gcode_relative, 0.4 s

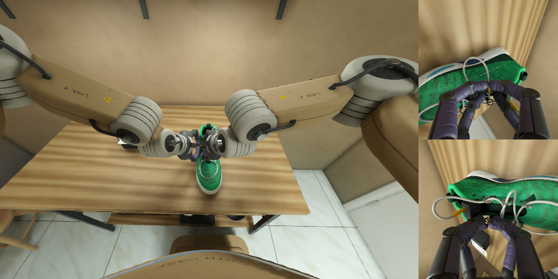R 437 15 113, 57 31 -76, -81 5 -59, 13, tips 0 -15 146, 0 14 147. L 450 39 95, 57 -34 -75, 79 -2 61, 1, tips 0 9 130, 0 -8 131. Base. Head 0 48. Camera 105 0 520, 67 0 -75, 0 -100 0

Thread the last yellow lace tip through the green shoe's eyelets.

T1 G91 G1 X2.4 Y0.8 Z-2.2 A0.0 B0.0 C0.0 S13.2
T2 G91 G1 X-1.2 Y-5.4 Z1.3 A0.0 B0.0 C0.0 S0.0
